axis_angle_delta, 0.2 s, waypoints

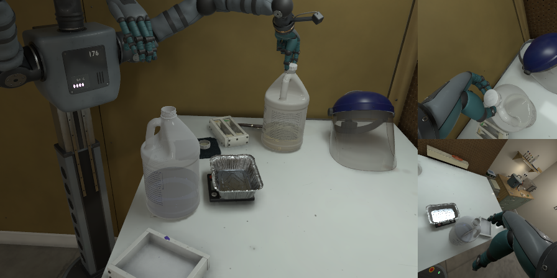R 319 57 420, 0 0 -100, 100 0 0, 96, tips 15 -12 123, 21 106 124, 4 106 125, -13 107 122, -28 104 102. L 393 581 303, 0 1 -100, 37 -93 -1, 36, tips 15 -20 124, 24 -73 126, 6 -70 124, -10 -42 56, -22 -42 51. Camera 1076 -379 643, -66 58 -48, 66 75 1

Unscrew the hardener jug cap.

right position: 0.0 0.0 0.0
left position: 0.0 0.0 -0.4; rotation: -0.96 0.27 0.08 0.5; gripper: 4.8; thumb: 0.1 0.8 0.0; index: 0.0 -0.8 0.0; middle: 0.0 -0.9 0.1; ring: 0.0 0.2 0.2; little: 0.0 0.1 0.2
